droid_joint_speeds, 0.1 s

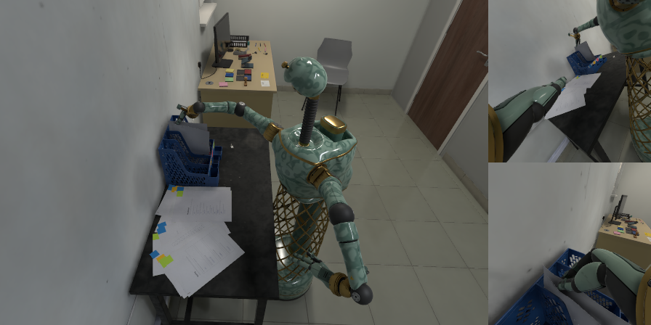R joints 118 79 71 73 48 77 -59, 417 -583 314, 60 -20 -78, -37 -93 -5, 0, tips 14 32 106, 17 40 105, 3 40 105. L joints 129 45 -51 69 -134 103 45, 262 381 228, -15 -39 -91, -53 81 -25, 25, tips 46 -87 62, 22 -121 81, 4 -129 85. Torso joints 652. Camera 696 653 1102, -37 -66 -66, -88 47 2

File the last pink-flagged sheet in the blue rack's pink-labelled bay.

[0.00, 0.00, 0.00, 0.00, 0.00, 0.00, 0.00, 1.00, 0.000, 0.000, 0.000, 0.000, 0.000, 0.000, 0.000, 0.000, 0.000, 0.00, 0.00, 0.00, 0.00, 0.00, 0.00, 0.00, 0.70, 0.000, 0.000, 0.000, 0.000, 0.000, 0.000, 0.000, 0.000, 0.000, 0.000]
